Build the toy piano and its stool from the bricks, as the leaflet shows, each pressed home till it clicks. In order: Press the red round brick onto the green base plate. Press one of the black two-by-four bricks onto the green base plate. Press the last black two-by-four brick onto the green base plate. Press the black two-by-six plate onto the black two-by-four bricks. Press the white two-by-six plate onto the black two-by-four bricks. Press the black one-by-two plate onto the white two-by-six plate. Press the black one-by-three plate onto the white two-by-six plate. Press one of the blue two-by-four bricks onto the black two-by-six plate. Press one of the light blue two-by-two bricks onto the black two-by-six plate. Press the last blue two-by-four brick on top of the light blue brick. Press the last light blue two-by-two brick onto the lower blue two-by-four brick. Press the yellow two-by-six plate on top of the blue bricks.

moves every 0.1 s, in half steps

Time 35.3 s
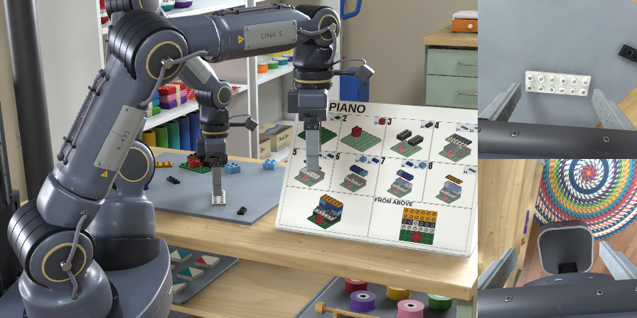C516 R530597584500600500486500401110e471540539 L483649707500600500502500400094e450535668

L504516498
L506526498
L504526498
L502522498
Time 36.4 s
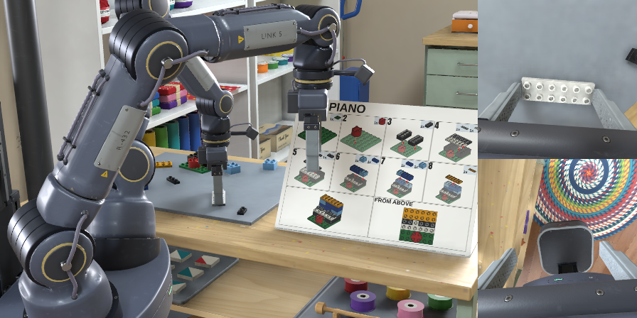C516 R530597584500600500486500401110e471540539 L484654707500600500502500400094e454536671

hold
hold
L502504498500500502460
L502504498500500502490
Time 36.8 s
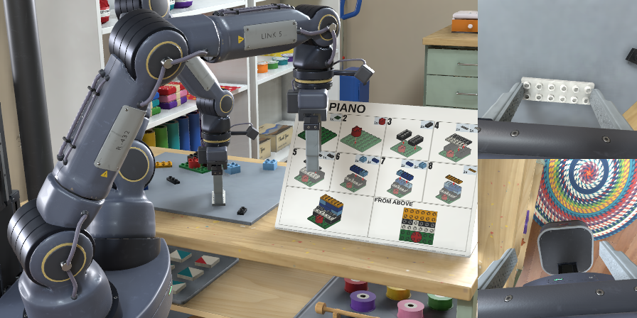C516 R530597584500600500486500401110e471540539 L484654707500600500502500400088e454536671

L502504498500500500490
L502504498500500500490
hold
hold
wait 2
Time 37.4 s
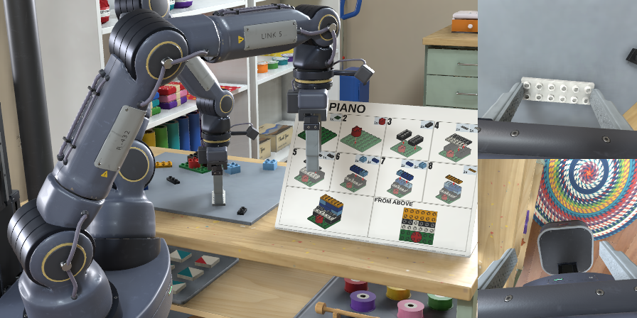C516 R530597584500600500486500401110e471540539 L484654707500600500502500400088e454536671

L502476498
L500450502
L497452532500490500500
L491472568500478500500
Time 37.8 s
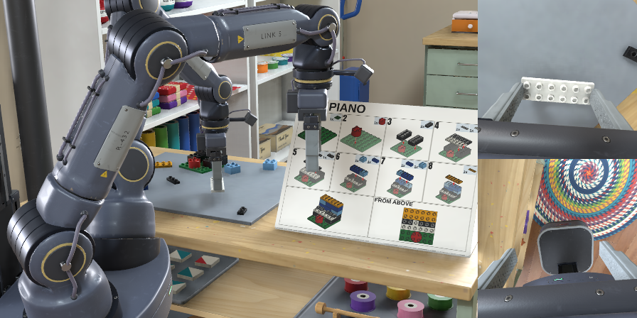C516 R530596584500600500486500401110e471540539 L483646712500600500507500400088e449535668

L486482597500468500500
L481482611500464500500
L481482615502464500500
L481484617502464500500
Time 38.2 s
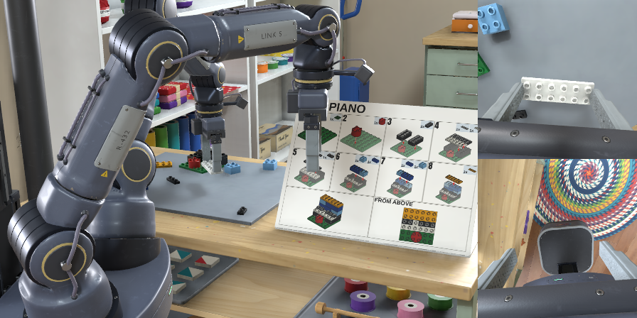C516 R530597584500600500486500401110e471540539 L479642736500600500532500405088e458539675

L481490615502464500500
L481494615502464500500
L479498617502462500500
L481502615500462500500
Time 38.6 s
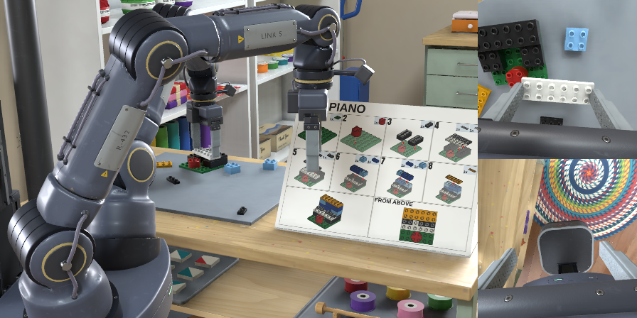C516 R530597584500600500486500401110e470540539 L474640761500600500557500418088e467550687

L483504603500466500500
L486506585502472500500
L492510552502482500500
L497516524
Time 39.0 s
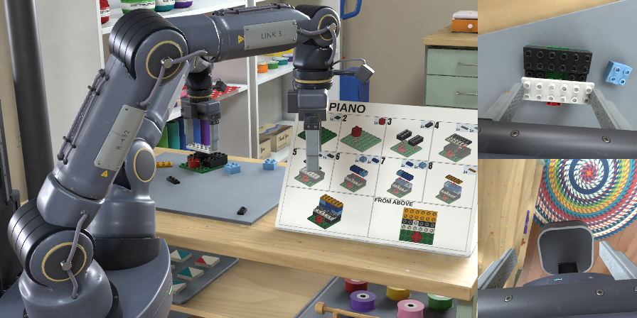C516 R530597585500600500486500401110e470540538 L472642776500600499570500428088e469564700

L502514506
L502508500
L502504498
hold
hold
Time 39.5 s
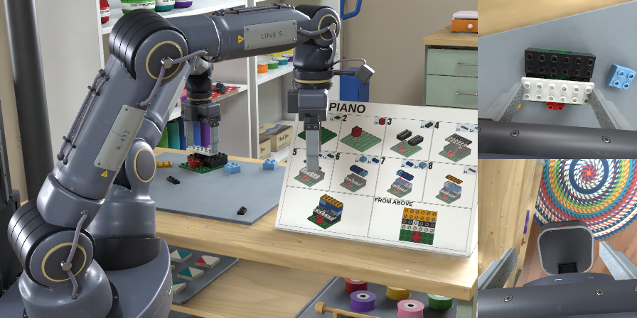C516 R530597584500600500486500401110e470540538 L472643777500600500570500429088e469565701

L502512498
L502520496
L502518498
L504510500
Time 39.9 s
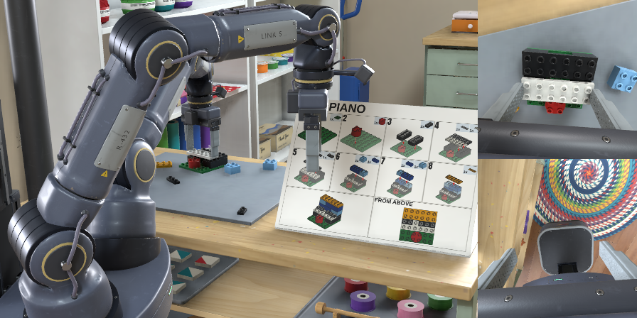C516 R530597584500600500486500401110e470540538 L472646777500600500570500429088e470566702

L504506500
L504508498
L502514498
L502522498
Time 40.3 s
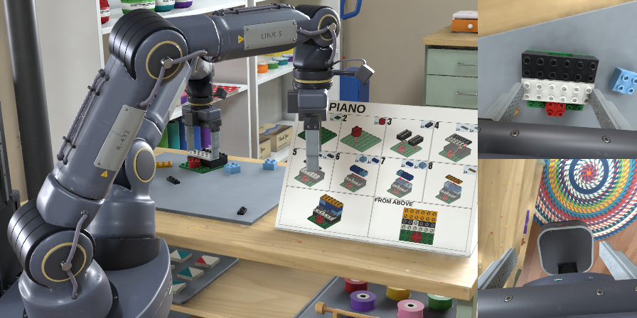C516 R530596584500600500486500401110e470540538 L472647777500600500570500429088e470567702

L502528498500500500500
L502532498
L502528498
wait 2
L502516498
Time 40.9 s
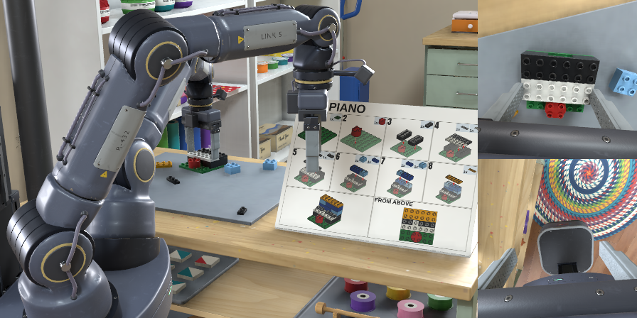C516 R530597584500600500486500401110e471540539 L472648777500600501570500429088e470567702

L502504498500500502514
L502502498500500502506
hold
hold
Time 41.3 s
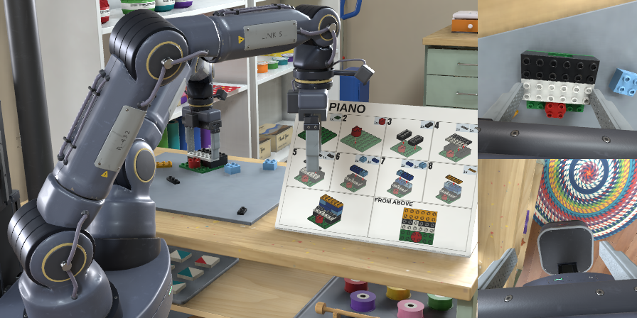C516 R530597585500600500486500401110e471540539 L472648777500600500570500429088e470567702

L502502498500500500500
hold
L502500498
L502486498
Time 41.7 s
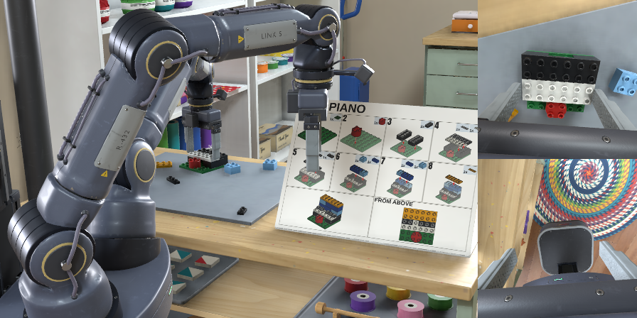C516 R530596584500600500486500401110e470540539 L472648777500600500570500429094e470567702

L502472492500500500460
L512474460500494500460
L521488425500488502460
L531494401500484502460
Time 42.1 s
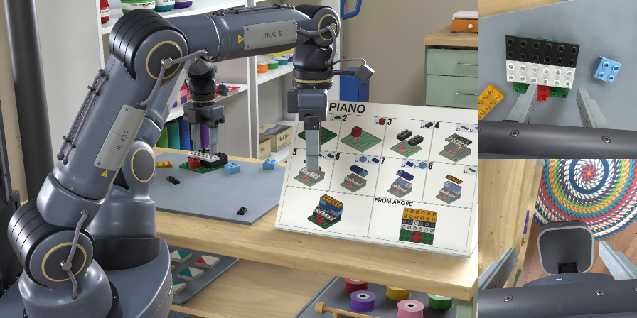C516 R530596584500600500486500401110e470540538 L475643767500600500574500433044e470559696

L533494385500482500463
L533496381500482500500
L534498379500482500500
L533500381498480502500
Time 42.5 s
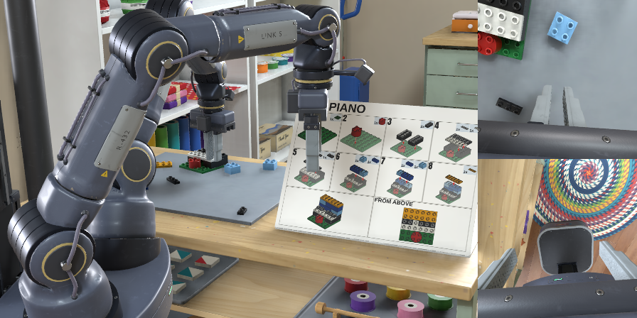C516 R530597584500600500486500401110e471540539 L481642743500600501582500443015e466544680

L536502379498480502500
L536506379498482500500
L533508381498482500500
L533510381500480500500
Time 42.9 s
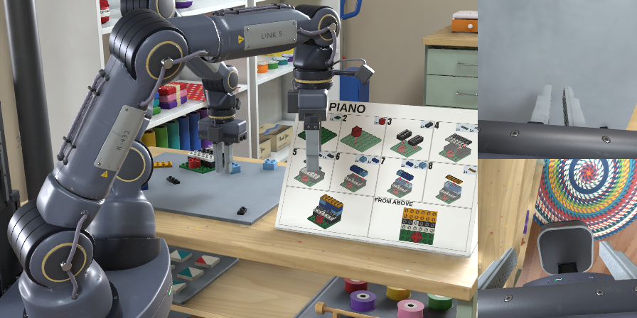C516 R530597584500600500486500401110e471540539 L488643717500600500589500455015e457536670

L536512377500480500500
L533512381498480500500
L533514385498482500500
L531514397500482500500
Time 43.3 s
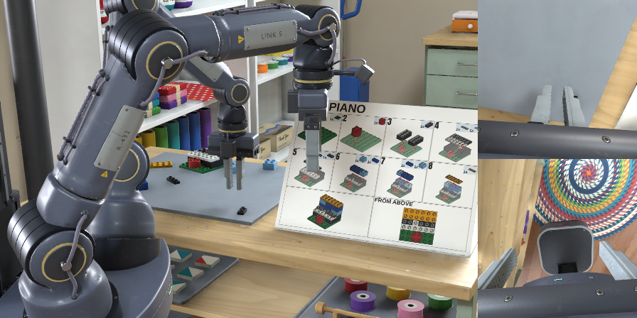C516 R530597584500600500486500401110e471540539 L495646693500600501595500467015e449534666

L524514413500484500500
L517518445
L509522474
L504516490
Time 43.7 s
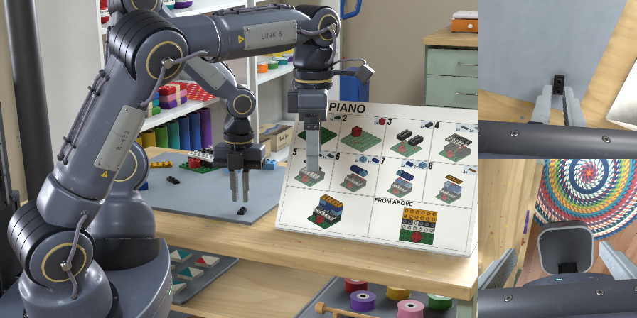C516 R530597584500600500486500401110e471540539 L497649683500600501596500473015e451534666

hold
hold
hold
L506514502
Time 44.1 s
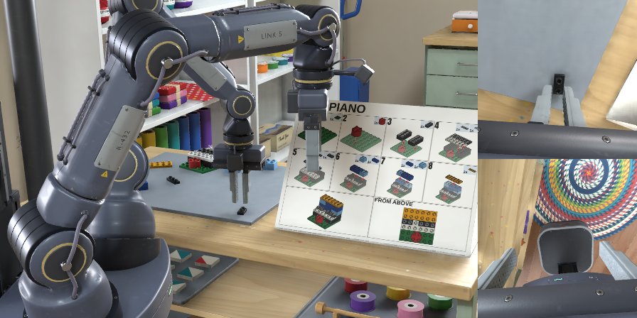C516 R530597584500600500486500401110e471540539 L497649683500600500596500473015e451534666

L506526502500500502500
L506528502
L504522500
L502514498
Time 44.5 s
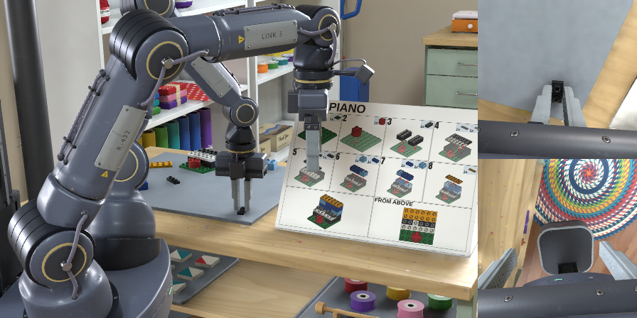C516 R530597584500600500486500401110e471540539 L498654683499600500596501473015e457535667

L500506498
hold
L502504498500500500485
hold
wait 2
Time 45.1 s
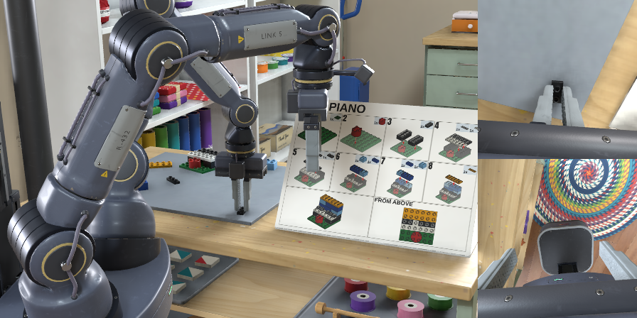C516 R530597584500600500486500401110e471540539 L498654683500600500596500473011e457535667

hold
hold
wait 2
L502476500
L500452506500498500500
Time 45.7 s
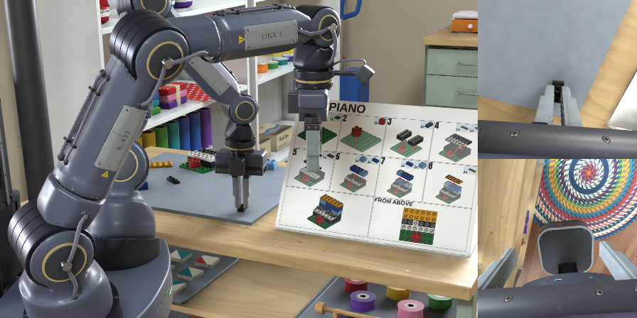C516 R530597584500600500486500401110e471540539 L498651684500600500596500473008e455535666

L490456538500488500500
L479476573500478500500
L471484603500470502500
L467484619500464502500
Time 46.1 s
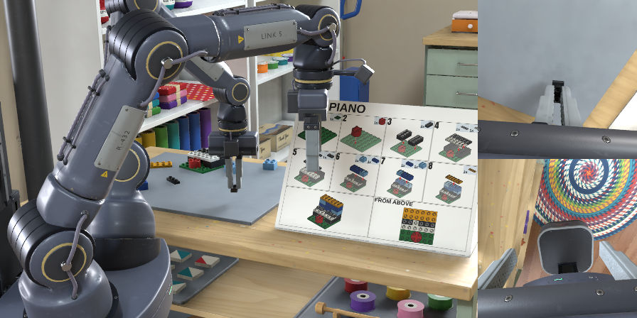C516 R530597584500600500486500401110e471540539 L493645700500600499599500490008e450534667

L462484624500462500500
L462484626502462500500
L462486626502462500500
L462488626502462500500
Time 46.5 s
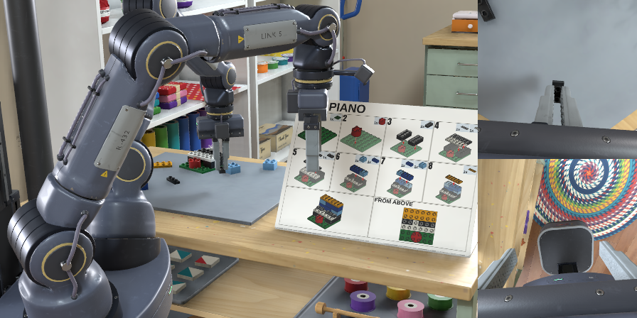C516 R530597584500600500486500401110e471540539 L485641727500600499598500518008e458537670

L462492626502462500500
L462494624502462502500
L464496623502462500500
L462498626502462500500
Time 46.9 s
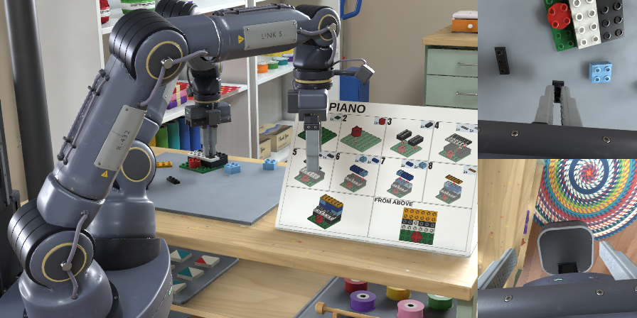C516 R530597584500600500486500401110e470540539 L477640751500600499591501542008e470547682

L462502624502462500500
L464504625502462500500
L469504611502464500500
L474504593502470500500
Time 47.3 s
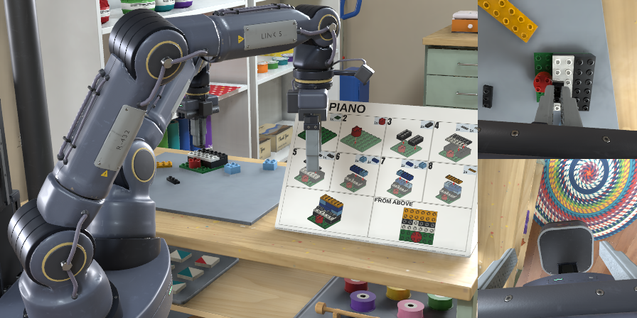C516 R530597585500600500486500401110e470540538 L470640777499600499576501565008e473566700

L483510555502482500500
L493516524
L502514504
L502508500
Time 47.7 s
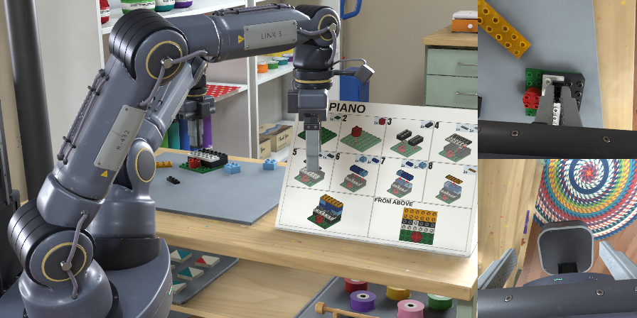C516 R530597584500600500486500401110e470540538 L467642785499600500571500571008e471574706

L502504498
hold
hold
hold
L504506498
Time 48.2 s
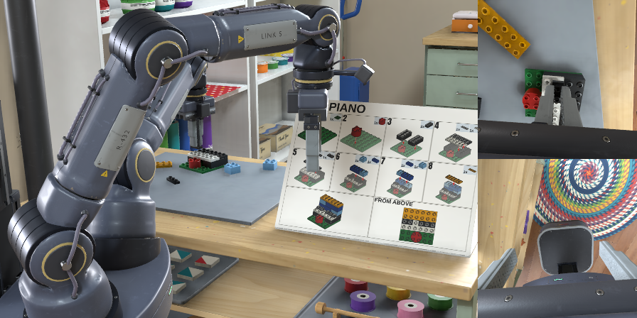C516 R530597584500600500486500401110e470540538 L467643785499600500571500570008e471574706

L506512496500500498500
L504514496
L502510496
L502508498
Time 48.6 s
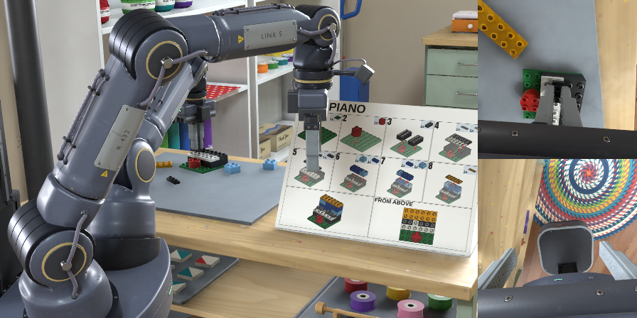C516 R530597584500600500486500401110e470540538 L468645784500600500571500570008e471574706

L502510498
L500510498
L500512498
L500514498
hold
